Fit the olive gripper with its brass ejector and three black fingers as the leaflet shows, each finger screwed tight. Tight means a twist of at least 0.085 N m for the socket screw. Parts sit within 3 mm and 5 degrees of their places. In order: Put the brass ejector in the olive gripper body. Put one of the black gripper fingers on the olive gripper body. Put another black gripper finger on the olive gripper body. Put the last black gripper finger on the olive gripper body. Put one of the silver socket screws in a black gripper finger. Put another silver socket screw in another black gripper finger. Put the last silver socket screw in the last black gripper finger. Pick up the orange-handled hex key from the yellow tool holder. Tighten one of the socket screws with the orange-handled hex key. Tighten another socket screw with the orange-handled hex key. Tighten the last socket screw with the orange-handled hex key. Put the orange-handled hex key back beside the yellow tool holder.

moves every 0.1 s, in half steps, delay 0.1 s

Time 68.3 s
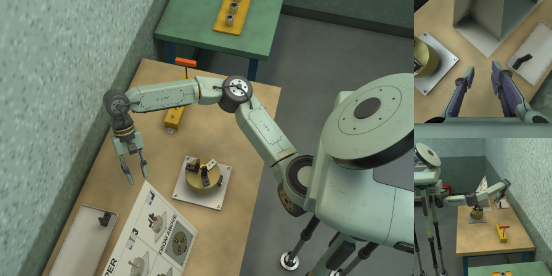C558 R448805410517584449408496462035e524768461

R453510464479532495500
R454510461480532497500
R455510459480532497500
R458508457481532499500
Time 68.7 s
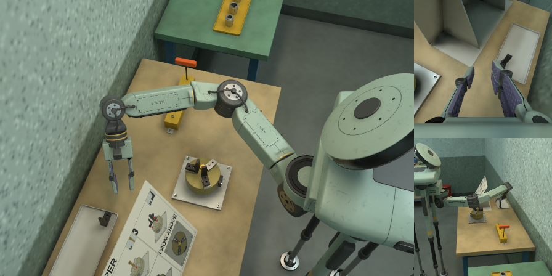C558 R437808401506576435401496486035e521773460

R458508457479532500500
R458508457478532498500
R457510460478532498500
R461510462481530499500
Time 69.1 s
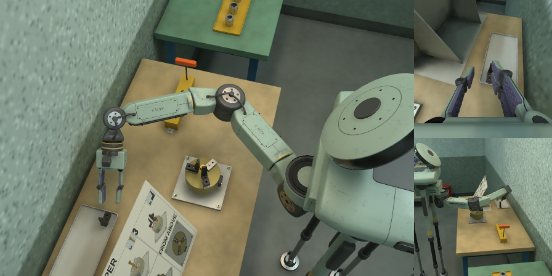C558 R428809392491565424400498509035e520779461

R469512469484524500500
R481514483491516500500
R491518491496508500500
R498512496
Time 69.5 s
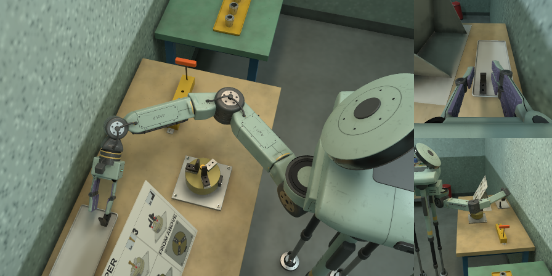C558 R422813387480558421403500525035e520785461

R499508498
hold
hold
hold
R501514497500500500490
